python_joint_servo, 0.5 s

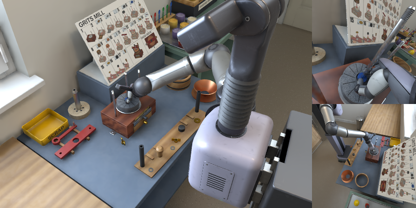R joints 76 68 76 96 33 58 -45, 546 -349 875, 39 19 -90, 35 -94 -5, 10, tips 14 23 91, 15 54 93, 5 38 53, -9 36 47. Torso joints 833. Base. Camera -7 497 1795, 32 -65 -69, -90 -44 -1
arm.servo_j([1.326, 1.180, 1.325, 1.683, 0.583, 1.008, -0.788])
arm.gripper.move(0.010)
arm.move_thumb(0.014, 0.023, 0.091)
arm.move_index(0.015, 0.054, 0.093)
arm.move_middle(0.005, 0.038, 0.053)
arm.move_ring(-0.009, 0.036, 0.047)
torso.move(0.833)
base.move(0.000, 0.000, 0.000)

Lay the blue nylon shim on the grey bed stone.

arm.servo_j([1.319, 1.173, 1.320, 1.675, 0.576, 1.001, -0.778])
arm.gripper.move(0.019)
arm.move_thumb(0.013, 0.017, 0.090)
arm.move_index(0.013, 0.062, 0.092)
arm.move_middle(0.005, 0.037, 0.057)
arm.move_ring(-0.009, 0.035, 0.050)
